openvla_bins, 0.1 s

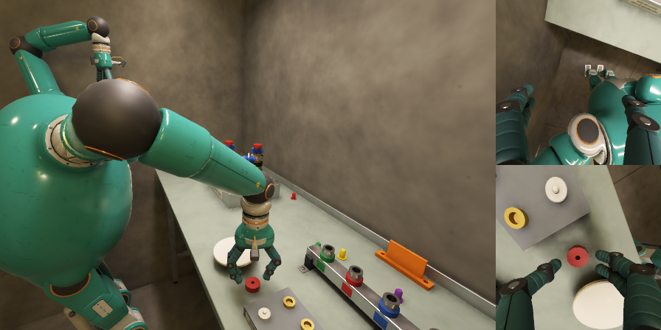R 12 268 587, -3 94 33, -100 -2 -3, 50, tips 0 -34 145, 12 33 146, -12 34 146. L -565 -292 972, -3 95 33, 67 26 -69, 126, tips 0 75 145, 12 -74 147, -12 -74 147. Base. Camera 489, 3 -94 -33

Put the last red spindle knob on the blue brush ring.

128 134 130 127 129 127 102 128 128 128 128 128 128 128 128 128 128 128 128 128 128 128 255 128 128 128 128 128 128 128 128 128 128 128 128
